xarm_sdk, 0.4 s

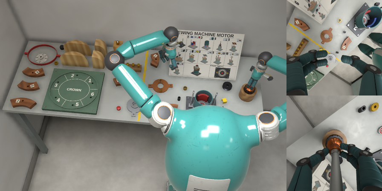R 455 -273 128, 0 1 -100, -87 49 0, 26, tips 0 -21 146, 12 22 146, -12 22 146. L 411 221 305, 1 0 -100, -79 -61 -1, 30, tips 0 24 130, 12 -23 130, -12 -23 130. Base. Camera -637 225 1668, 52 7 -85, 11 -99 -1
right.set_servo_cartesian([454.5, -273.2, 128.5, 179.8, 0.4, -119.1])
right.set_gripper_position(176)
right.move_thumb(0.0, -21.3, 145.5)
right.move_index(11.5, 22.3, 146.3)
right.move_middle(-11.5, 21.5, 146.4)
left.set_servo_cartesian([410.8, 221.4, 305.1, -179.6, 0.0, -52.5])
left.set_gripper_position(204)
left.move_thumb(0.0, 24.3, 129.7)
left.move_index(11.5, -23.1, 130.1)
left.move_middle(-11.5, -23.0, 130.2)
base.move(0.0, 0.0, 0.0)

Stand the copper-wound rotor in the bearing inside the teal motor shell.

right.set_servo_cartesian([454.7, -273.2, 126.7, 179.8, 0.4, -119.1])
right.set_gripper_position(142)
right.move_thumb(0.0, -18.0, 144.8)
right.move_index(11.5, 16.3, 146.4)
right.move_middle(-11.5, 18.6, 146.4)
left.set_servo_cartesian([410.8, 221.4, 305.2, -179.6, 0.0, -52.5])
left.move_thumb(0.0, 24.0, 129.7)
left.move_index(11.5, -23.4, 130.3)
left.move_middle(-11.5, -23.2, 130.3)
